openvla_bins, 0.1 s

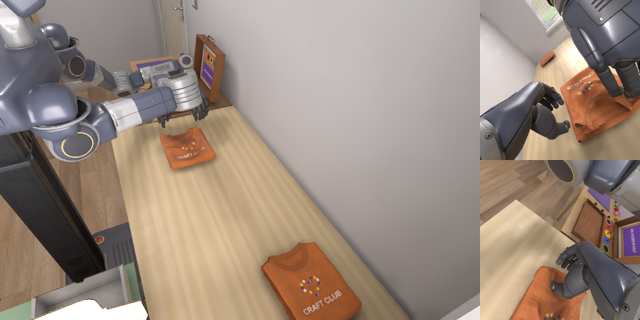R -341 -164 1221, 6 86 51, -38 -45 81, 36, tips 15 21 124, 21 72 125, 4 72 125, -13 72 122, -28 74 109. L -202 -200 1269, 5 86 51, -39 -45 80, 35, tips 15 -22 124, 21 -71 125, 4 -72 125, -12 -72 122, -27 -74 109. Base. Camera 828, 4 -74 -68

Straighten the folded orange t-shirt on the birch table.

128 127 128 129 128 128 96 128 128 128 128 128 128 128 128 128 128 128 128 128 128 128 128 128 128 129 128 128 95 128 128 128 128 128 128 128 128 128 128 128 128 128 128 128 128 128 128
